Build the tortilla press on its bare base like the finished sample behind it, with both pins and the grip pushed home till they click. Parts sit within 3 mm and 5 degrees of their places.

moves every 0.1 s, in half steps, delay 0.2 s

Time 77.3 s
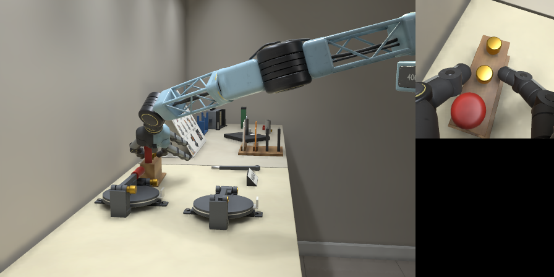C511 R455595666486565575598499519036t500469676i530622659m500528678r470625657e551516545

Rt500506500m500495500
Rt500509500m500492500
Rt500506500i500503497m500490500
Rt500506500m500495500
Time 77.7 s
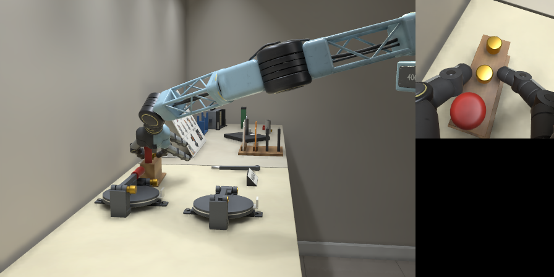C511 R455595666486565575598499519032t500471676i530622660m500526678r470625657e551516545

Rt500502500m500499500
Rt500513495i500502498m500481492r500498502
Rt500525488i500499501m500463480r500494505
Rt500534482i500495504m500452470r500492507
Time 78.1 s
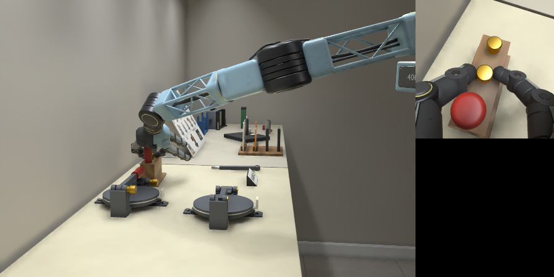C511 R455595666486565575598499519019t500478676i530620661m500520678r470624657e551516545

R500490500t500532483i500493505r500492506
R500478500i500492506m500452470r500492506
R499458498i500492505r500492506e498480488
R501444497t500531484i500492505r500492505
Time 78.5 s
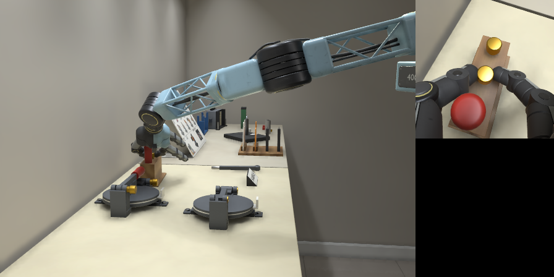C511 R455594666486565575598499519016t500480675i530614666m500519677r470616665e551516545

R501434497500502500500i500493504r500492505
R501430502i500493504
R500440500i500494503r500494503
R500456500i500495503r500494503
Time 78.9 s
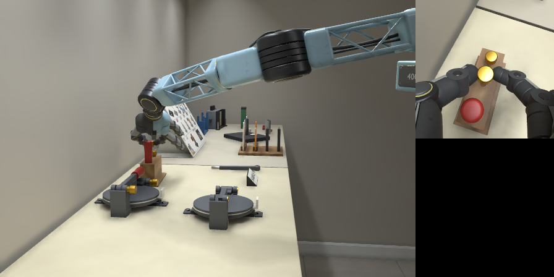C511 R455582665486565575598499519016t500480675i530605672m500519677r470606671e550509541

R500478500i500496502r500495503
Ri500496502r500495502
R500500500
hold
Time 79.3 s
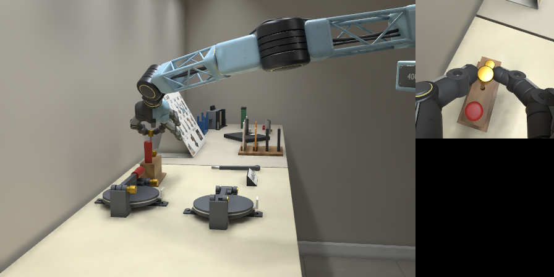C511 R455574666487565575598499518016t500480675i530599675m500519677r470600674e549503540

R503498497i500498500r500498501
R520490486
R543482471498502501500
R569480451491510505500
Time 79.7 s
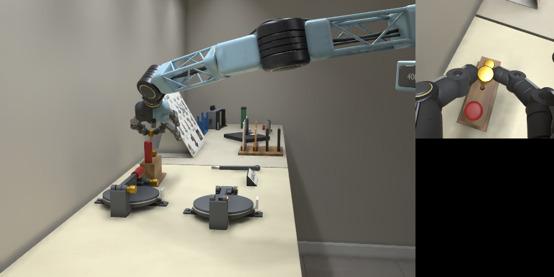C511 R456574665487565575598499518016t500480675i530595676m500519677r470596676e549503540

R587486440483520511500e519440418
R598498436466536517500e513420444
R600506437453550522500
R601510439445558525500
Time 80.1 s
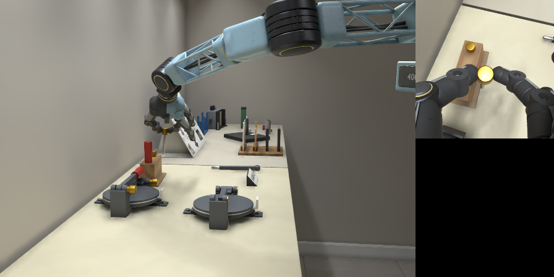C511 R471571654489571570599507508016t500480675i530595676m500519677r470595676e552493525

R601516439442562528500
R600518437440562529500
R601522439440562527500e506388551
R602524441438562527500e509394563
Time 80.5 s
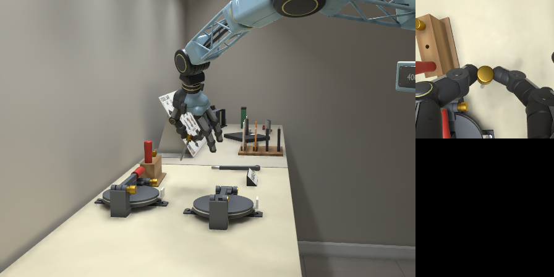C511 R493575640495591540590521462016t500480675i530595676m500519677r470595676e554470522

R599528440438562529500e508402580
R601532439440560529500e509410593
R601536439440560529500e507432604
R601538439438560529500e501458613
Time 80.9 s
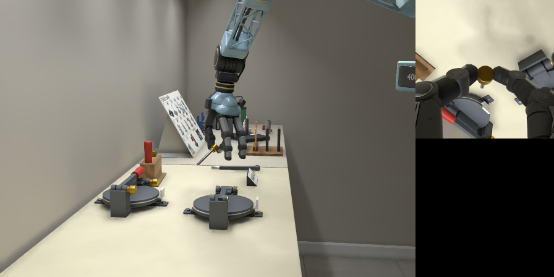C511 R514581626484599503558512420016t500480675i530595676m500519677r470595676e556447534

R599542440440560529500e493488620
R594544442443558530500e487518624
R590548443445554529500e480550629
R583556443451548524500e480580623
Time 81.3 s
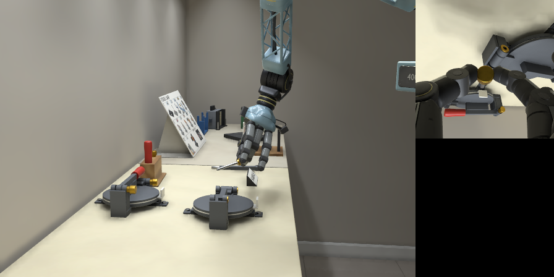C511 R535590611458587476518482403016t500480675i530595676m500519677r470595676e556437555

R575562444459542522500e480604612
R556558456471528515500e483598581
R533548473486512507500e489576545
R513532484
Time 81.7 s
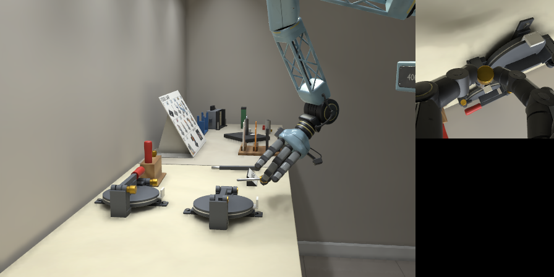C511 R552602598435569469491453412016t500480675i530595676m500519677r470595676e552452579

R506518493496500501500
R501508497498500501500
hold
hold
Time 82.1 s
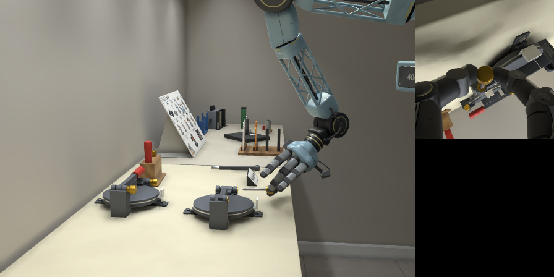C511 R554607596432566468490449415016t500480675i530595676m500519677r470595676e550463585

hold
R496502500500502504500
R489506500500502506500
R487506500
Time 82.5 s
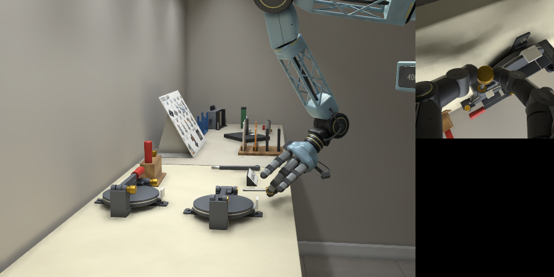C511 R554608596432566468490449415016t500480675i530595676m500519677r470595676e550463585

R487502500501500502500
R492500501
R492498501
R490498502
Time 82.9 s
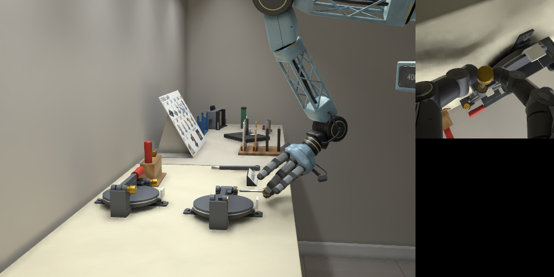C511 R552609596430564469491449415016t500480675i530595676m500519677r470595676e550465586

R490498502
R492500501e500504494
R494500500
hold
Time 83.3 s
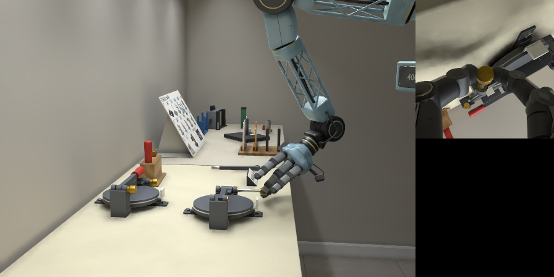C511 R550609596430564469491449415016t500480675i530595676m500519677r470595676e550464585

hold
R500500500
hold
hold
Rt500530485i500499501m500451469
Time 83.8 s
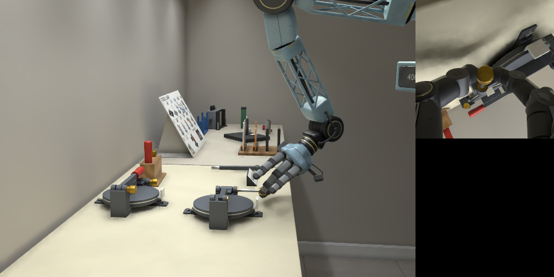C511 R549609596430564469491449415016t500480675i530595676m500519677r470595676e550464584

R498498501
R490498502
R480500503
R472500504
R467498504e501494491
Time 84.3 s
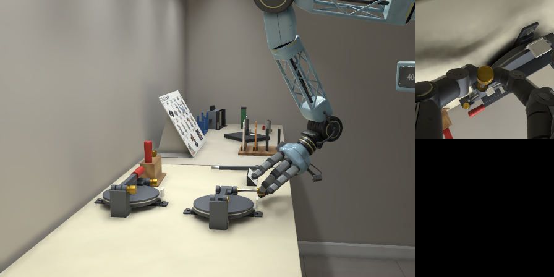C511 R547609596430564469491449415016t500480675i530594677m500519677r470595676e550463584

R465498504e501494491
R463498505e501494491
R462500506
R453498507t500531484m500452471
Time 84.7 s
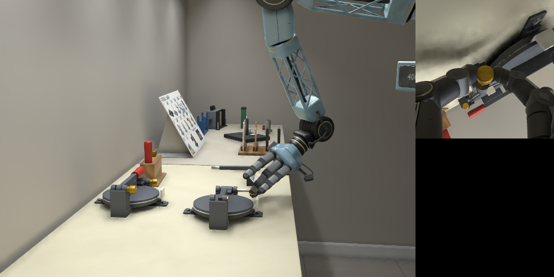C511 R541609597430564469491448415016t500480675i530594677m500519677r470595676e550462583

R455498506
R460498506
R465500504e499498492
R474500503
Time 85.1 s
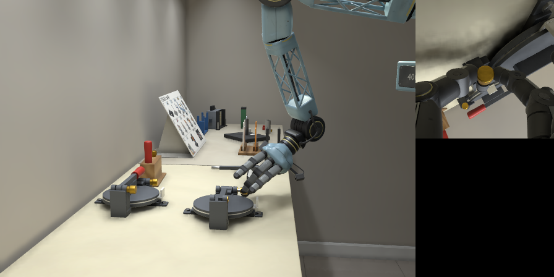C511 R534609598430564469491449415016t500480675i530594677m500519677r470595676e551460582

hold
hold
R485498501
R494498500
R497500499
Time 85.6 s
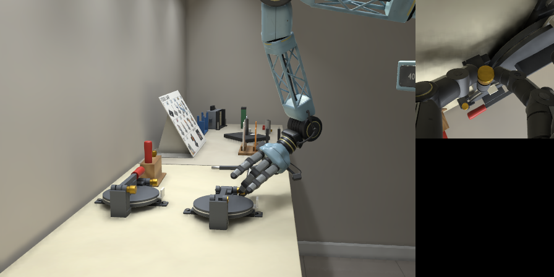C511 R533609598431565469491449415016t500480674i530594677m500519677r470595676e551459581

R502500499
R504498499
Rt500524489m500462480
R502500499t500509497m500486495
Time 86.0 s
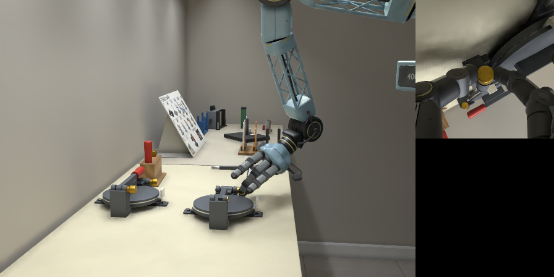C511 R533609598430564469491449415016t500480674i530594677m500519677r470595676e550459582

Rt500500499m500500501
Rt500500499m500501500
Rt500500499
Rt500500499m500500499
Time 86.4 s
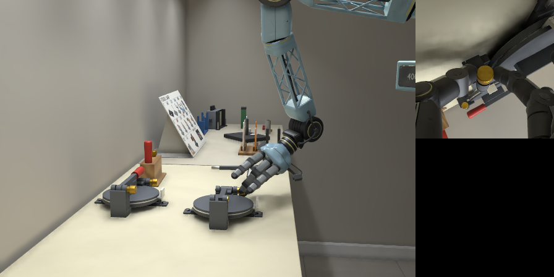C511 R534609598430564469491449415019t500479675i530594677m500520678r470595676e551460582

Rt500498500m500502499
Rt500494501i500510495m500505500r500510495
Rt500493501i500519490m500505500r500517491
Rt500495501i500523486r500517490
Rm500501500r500516489
Ri500510492r500513490
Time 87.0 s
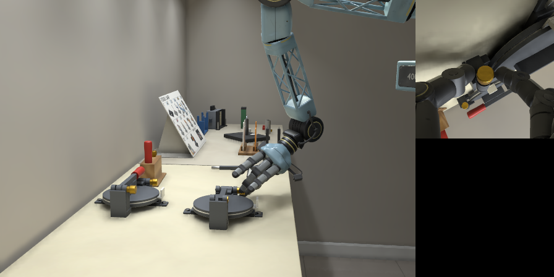C511 R534609598430564469491449415029t500473675i530604672m500526678r470604672e551460582

Ri500507494r500510492
Ri500505495
Ri500503497r500503497
R502498499t500498500i500502498m500502500
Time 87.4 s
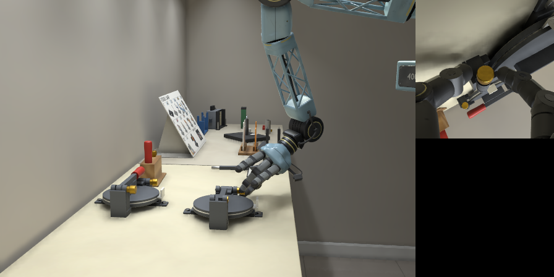C511 R534609598430564469491449415033t500471676i530621660m500527678r470622660e551460582

R510492498
R519482499504500499500t500501500m500499500e501484487
R520464508518500491500t500503499m500495499e506448449
R515448518534498481500t500514496i500496504m500479493r500496504e515412409
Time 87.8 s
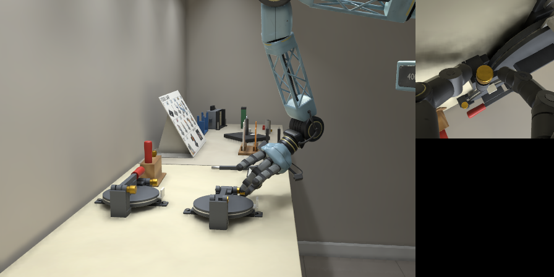C511 R534608598430564469491449415035t500470676i530624657m500528678r470624657e551459582

R508442533546498474500t500502500i500501500m500499500r500501500e524398382
R502448551553500470500t500506499i500499501m500492498r500499501e531408371
R500454562554504467500t500496502i500501499m500508504r500501499e535424370
R505458577556506462500i500502498r500502498e533448377
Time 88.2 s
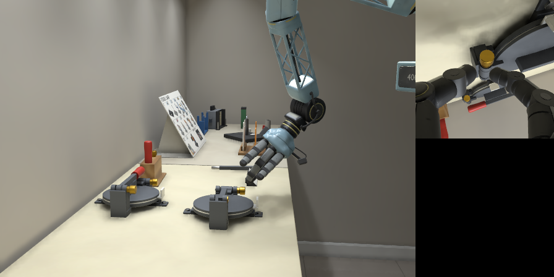C511 R538599603438577483487469406016t500477674i530623658m500516674r470624658e554444566

R510464590557508459500e526472388
R510472601553512459500e516500411
R506480607549514458500e506514447
R502486597539514466500e499506496
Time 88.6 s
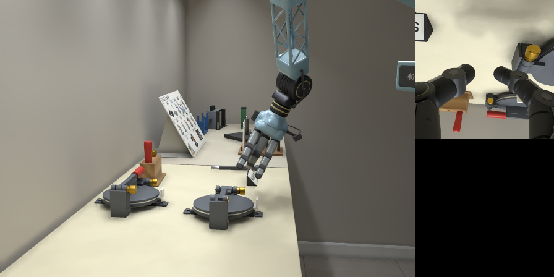C511 R540591620460590518483512402026t500474676i530622659m500523678r470622659e560433542

R499492577525512476500e496492540
R498496565514512480500e496484563
R496498559513510482500e500478579
R495498555512508485500e505470605
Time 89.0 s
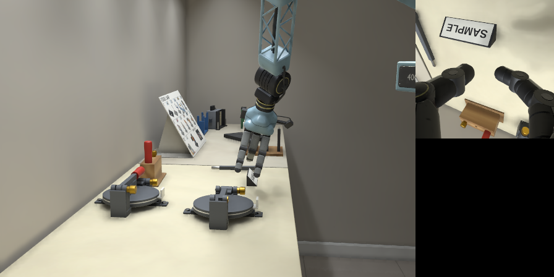C511 R542588640485588544481541411027t500474676i530622659m500524678r470623659e560433541

R497500548506508487500e512464617
R490498548504506488500e519464632
R492500548500506489500e523472626
R496500540499506492500e521484603
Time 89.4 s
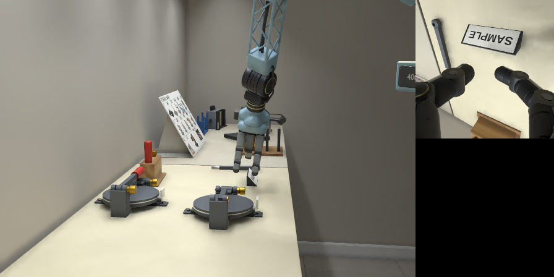C511 R541588651497586551481549415027t500474676i530622659m500524678r470623659e561428560

R495500534499506492500e517492585
R496500536499504492500e515500574
R495504543497504491500
R493506550494506489500
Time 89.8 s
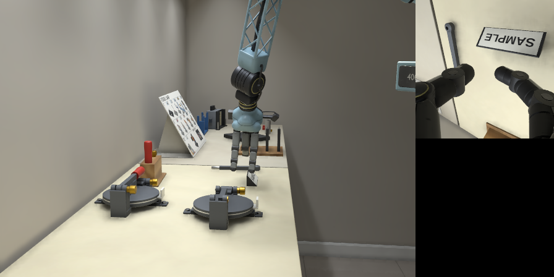C511 R540588660506586551481551416027t500474676i530622659m500524678r470623659e565424583

R492508554491508488500
R493508556491506488500
R493508556489506489500
R493512560487506488500
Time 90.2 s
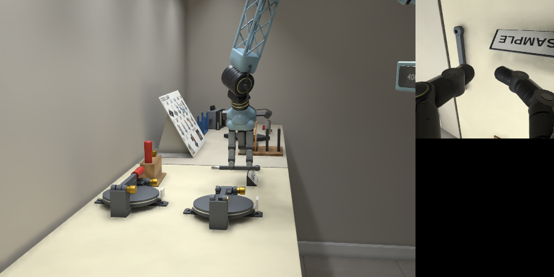C511 R539589670516587547482550415027t500474676i530622659m500524678r470623659e569426602

R489516568480506486500
R490520570477506485500
R490520570475504486500
R492524558474502488500
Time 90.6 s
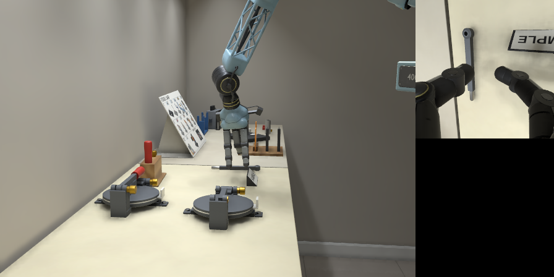C511 R537592682527589537483542411027t500474676i530623659m500524678r470623659e575434623

R492528552472502489500
R493532550472502489500
R493534550473500491500
R494536541473500491500
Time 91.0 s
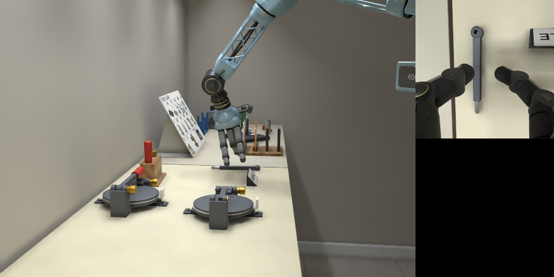C511 R535597695537591519484526405027t500474676i530623659m500524678r470623659e581452641

R496536529474500493500
R497532520479498495500
R498520511488498496500
R500510504495500498500
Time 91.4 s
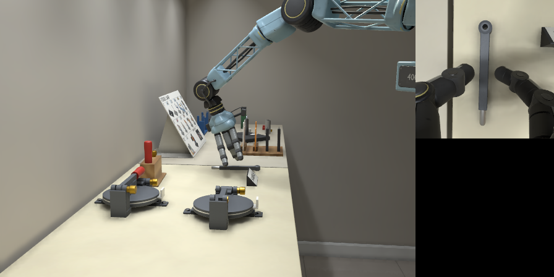C511 R534604704543590499485506401027t500474676i530623659m500524678r470623659e583476651

hold
R501500502500500500500
hold
hold
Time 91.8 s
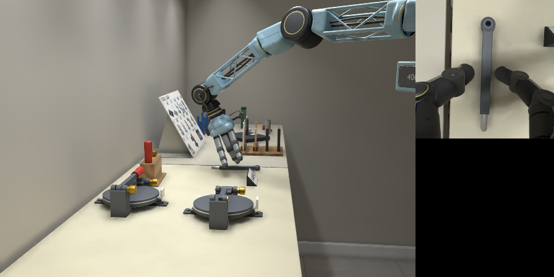C511 R533607705545589493486500401027t500474676i530623659m500524678r470623659e584486651

R501506497
R500516496
R500526496e507528508
R500530496e512538515
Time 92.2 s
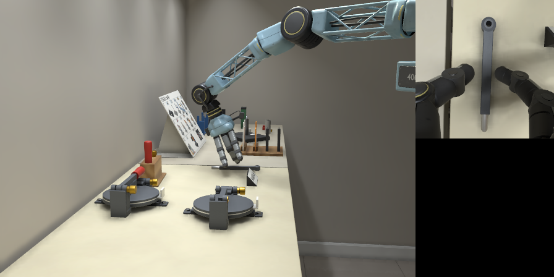C511 R534607705545589493486500401027t500474676i530623659m500524678r470623659e584487651

R501528497502500499500e512532510
R501524497e506526504
R499512498e501518504
Rt500502500i500502498m500497500r500502498e501510502
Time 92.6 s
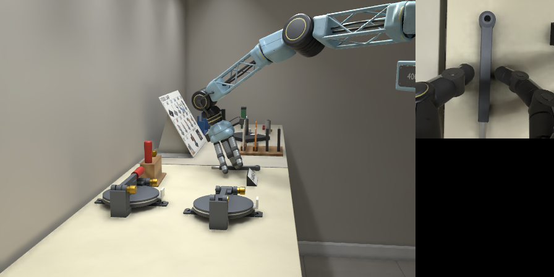C511 R534613704545589493486500401027t500474676i530623659m500524678r470623659e586493653

Rt500504500m500495500
Rt500504500
Rt500504500m500495500
R501508497498498501500t500505500m500495500
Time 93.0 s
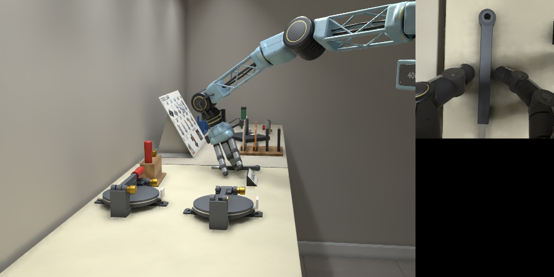C511 R534614704546589494486501401025t500475676i530622660m500522678r470622659e586495653

Rm500495500
Rt500505500m500500499
Rt500505500m500501500
Rt500505500
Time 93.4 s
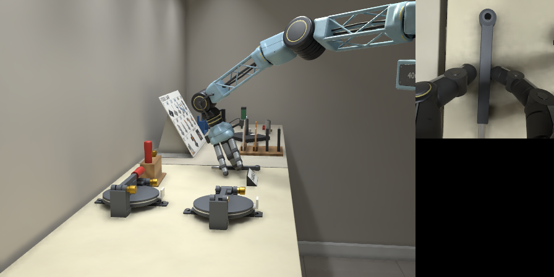C511 R534614705546589495487501401017t500477676i530622660m500517678r470622660e586495653

Rt500506500
Rt500506500
Rt500503500
Rt500514494i500501499m500479491r500501499
Rt500526487i500498502m500462479r500497502
R500508496t500533481i500494505m500453469r500494505
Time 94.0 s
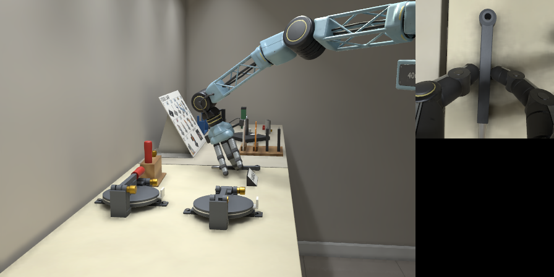C511 R534614705546589495487501401014t500481677i530622660m500518678r470622660e586495653

R500502496i500492506m500454470r500493506
R500492496i500492506r500494504
R501478497t500531483i500494505r500495504
R500464500t500528485i500493505m500457474r500494504
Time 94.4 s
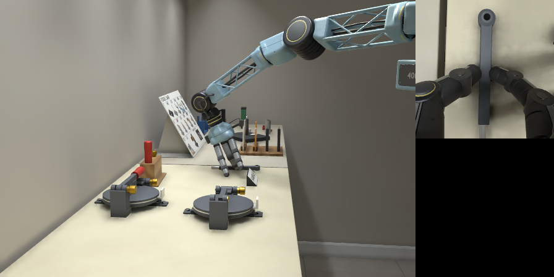C511 R533614704546589494487501401009t500484675i530614666m500516677r470614666e586495653

R500462500t500531483i500496503m500454470r500494504
R499468498
R499482498
Rr500498501
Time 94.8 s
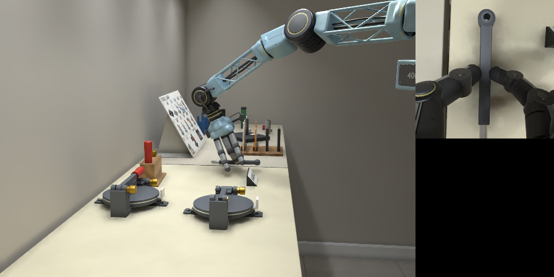C511 R534608704545589494487500401009t500484675i530608670m500516677r470607671e587489655

hold
hold
R497482480r500498501
R494466455
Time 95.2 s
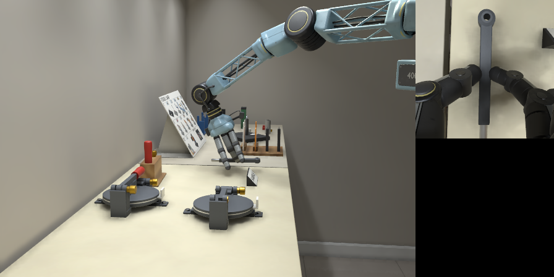C511 R534607704545589494487500401009t500484675i530608670m500516677r470604672e587487655

R490452427504504500500
R489450406509506501500r500498501
R486454399517510504500e489384466
R488462400524514508500
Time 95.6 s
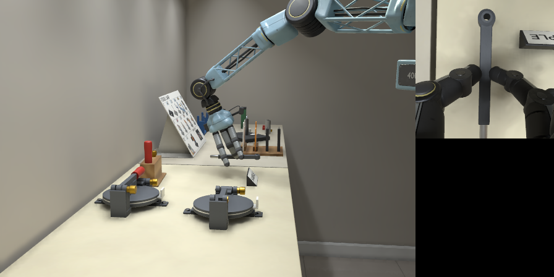C511 R532600693545589495485503401009t500484675i530608670m500516677r470602673e587476655

R490464397528514513500m500453470r500498501
R488464393526514518500
R489466389522514524500
R487468385517510530500
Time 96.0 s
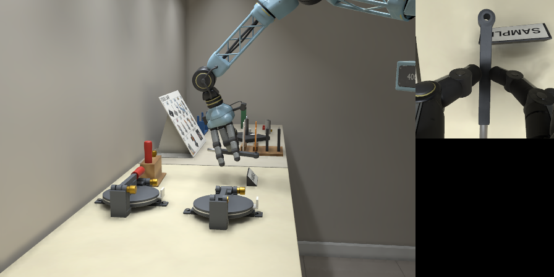C511 R529592671538592509475520405009t500484675i530608670m500516677r470600674e584451645

R488468383511508534500
R490470382502506540500
R491472390496506542500
R493476400491504544500t500530484r500498500e524430455
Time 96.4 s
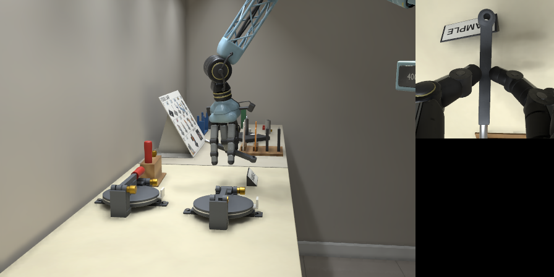C511 R526585644512598518462522410009t500484675i530608670m500516677r470600674e584423626

R492482411487502541500e520444456
R496486433487502533500r500497501e510460458
R495490451488502524500r500497501e499472458
R494494462489500521500e488480451
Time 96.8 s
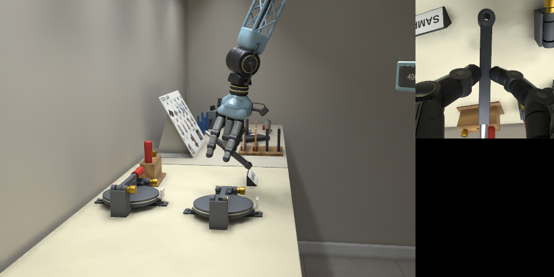C511 R524582626486598512456505410009t500484675i530608670m500516677r470598675e587412617

R497494463491500521500
R499492458489502521500
R498492448483502528500
R496492444481502535500e483502459
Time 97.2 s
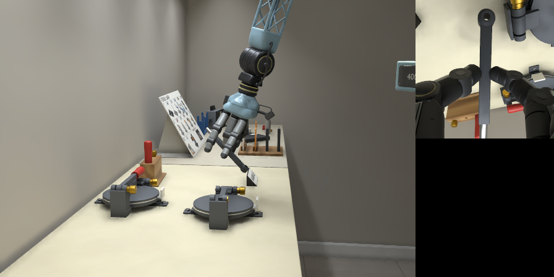C511 R523580615469595503455488411009t500484675i530608670m500516677r470595676e584406601

R497494439478504538500e494512507
R496494437473506542500e499526549
R495496436467506544500e490544566
R497500435465506545500e479564570
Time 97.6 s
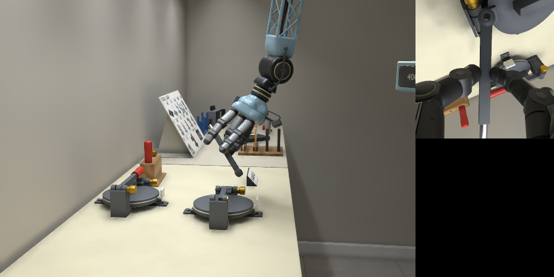C511 R522579604447585491458466416009t500484675i530608670m500516677r470595676e582407598

R496502433465508545500e475584576
R496502437463508544500e475602582
R496504444462508542500e472614579
R497506446463508539500e473622572
